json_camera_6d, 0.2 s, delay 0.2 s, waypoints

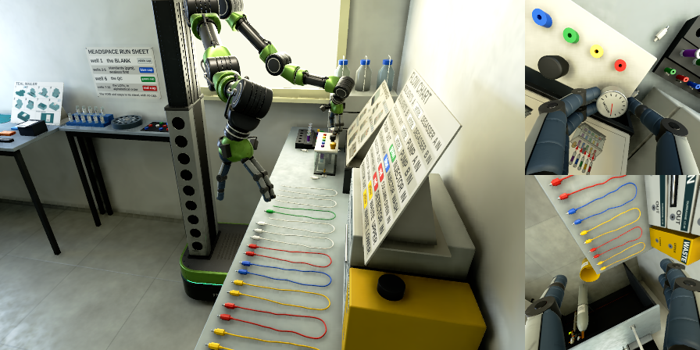R -47 48 839, 16 97 19, 85 -4 -53, 126, tips 0 -75 146, 12 74 147, -12 74 147. L 360 -228 1683, 3 88 47, -20 -45 87, 34, tips 0 27 146, 12 -25 147, -12 -25 147. Base. Camera 757, -3 -88 -47
{"right": {"position": [-0.047, 0.048, 0.839], "rotation": [0.506, -0.245, 0.827, 0.847, -0.040, -0.530], "gripper": 0.126, "thumb": [0.000, -0.075, 0.146], "index": [0.012, 0.074, 0.147], "middle": [-0.012, 0.074, 0.147]}, "left": {"position": [0.360, -0.228, 1.683], "rotation": [-0.980, 0.120, -0.160, -0.198, -0.453, 0.869], "gripper": 0.034, "thumb": [0.000, 0.027, 0.146], "index": [0.012, -0.025, 0.147], "middle": [-0.012, -0.025, 0.147]}, "base": [0.000, 0.000, 0.000]}

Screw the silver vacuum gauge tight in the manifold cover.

{"right": {"position": [-0.047, 0.049, 0.840], "rotation": [0.506, -0.244, 0.827, 0.847, -0.041, -0.530], "gripper": 0.126, "thumb": [0.000, -0.075, 0.146], "index": [0.012, 0.074, 0.147], "middle": [-0.012, 0.074, 0.147]}, "left": {"position": [0.360, -0.227, 1.683], "rotation": [-0.659, -0.330, 0.675, 0.751, -0.332, 0.571], "gripper": 0.019, "thumb": [0.000, 0.012, 0.140], "index": [0.012, -0.014, 0.143], "middle": [-0.012, -0.013, 0.143]}, "base": [0.000, 0.000, 0.000]}
